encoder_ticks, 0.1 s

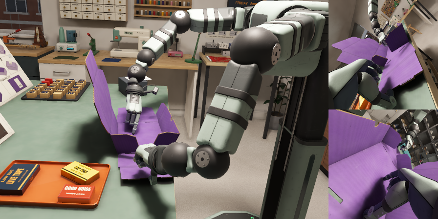R joints 89 9 49 67 10 -24 -111, 535 30 12, 15 4 -99, -10 99 3, 58, tips 13 -11 102, 13 83 105, 5 37 62, -8 34 56. L joints 90 45 -2 65 -70 -25 -77, 480 332 27, 22 -34 -91, -40 82 -40, 29, tips 12 -9 92, 13 -66 91, 5 -37 63, -8 -34 56. Torso joints 799. Base. Camera 472 964 442, -5 -93 -36, -100 3 5
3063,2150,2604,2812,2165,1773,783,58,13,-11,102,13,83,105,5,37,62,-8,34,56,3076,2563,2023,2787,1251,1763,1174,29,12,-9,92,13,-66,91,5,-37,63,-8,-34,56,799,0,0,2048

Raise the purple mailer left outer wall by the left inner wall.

3043,2145,2600,2793,2160,1770,779,43,16,-7,103,13,77,107,5,37,63,-8,34,56,3124,2577,2034,2846,1265,1751,1156,22,16,-17,89,13,-65,91,5,-37,63,-8,-33,56,800,0,0,2048
